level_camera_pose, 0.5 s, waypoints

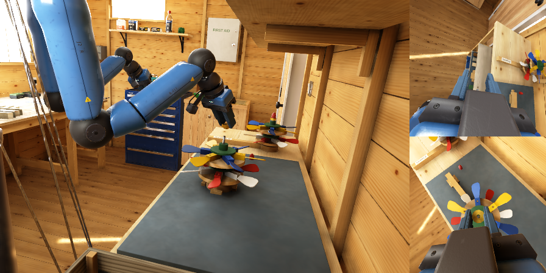R 85 187 846, 42 79 45, 74 -1 -67, 28. L -245 177 1306, 43 73 54, 91 -34 -25, 41. Base. Camera 432, 2 27 96, 100 -8 0
R521547461542579545574499433028 L439544577543573554591466475041 B500500500

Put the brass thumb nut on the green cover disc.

R521549462542579545573499432001 L439544576
